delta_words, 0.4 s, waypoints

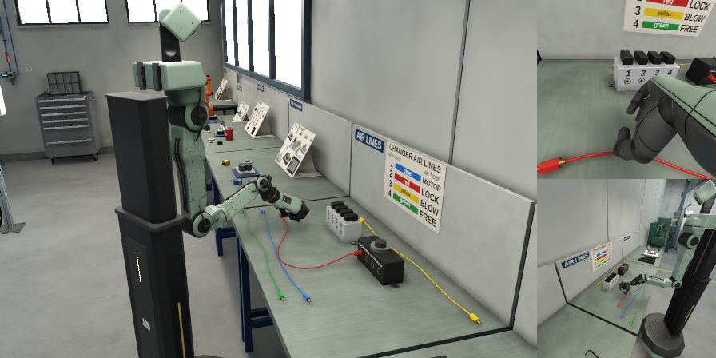R 102 797 1827, 15 88 45, 96 -2 -28, 17, tips 22 31 128, 23 82 131, 8 53 90, -14 48 80. Base. Camera 848, -1 32 95, 100 3 0

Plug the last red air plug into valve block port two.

R left 59 down 23 away 98 tipnear 2 ccw 16 open 1t500500500i500500500m500500499r500500500 B500500500
